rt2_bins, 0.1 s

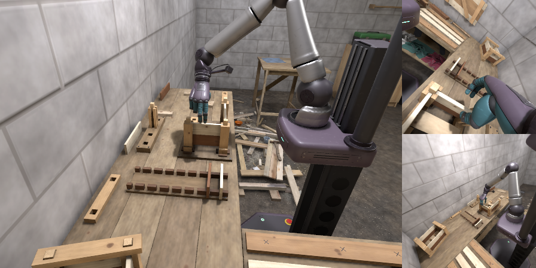R 444 -34 170, -1 -1 -100, 4 100 -1, 40, tips 15 19 125, 24 75 126, 6 74 126, -10 40 65, -21 39 59. Base. Camera 393 834 606, 6 -86 -51, -100 -9 3

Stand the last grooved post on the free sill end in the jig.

0 147 134 131 128 128 128 134 128 128 128 128 128 128 128 128 128 128 128 129 128 128 128 128 128 128
